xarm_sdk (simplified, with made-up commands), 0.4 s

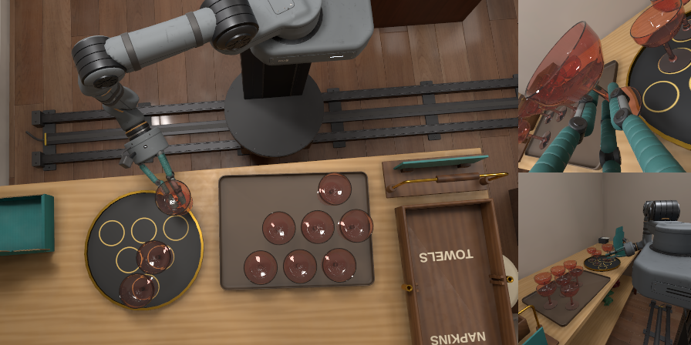R 461 -322 983, 85 41 -32, 43 -90 0, 17. Base. Camera 617 -128 2253, -17 2 -99, 8 100 1
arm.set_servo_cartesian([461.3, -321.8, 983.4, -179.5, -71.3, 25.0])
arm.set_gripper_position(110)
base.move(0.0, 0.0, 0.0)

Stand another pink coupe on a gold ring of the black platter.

arm.set_servo_cartesian([493.2, -421.8, 972.5, -180.0, -71.3, 11.1])
arm.set_gripper_position(0)
base.move(0.0, 0.1, 0.0)
